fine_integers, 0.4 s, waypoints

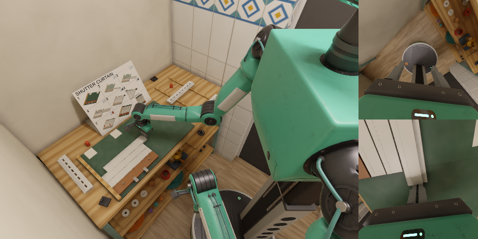R 584 -363 22, -1 0 -100, 78 -63 -1, 4. L 304 81 167, 0 0 -100, 0 -100 0, 74. Base. Camera 377 347 980, 0 -66 -75, -100 0 0
58368,-36324,2230,-28313,-13460,177,362,30362,8100,16707,-31384,-29,-57,7389,0,0,0

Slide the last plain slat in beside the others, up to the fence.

60708,-33429,2271,-28308,-13464,121,681,30349,8096,16702,-31388,-29,-59,7388,-1,8,4
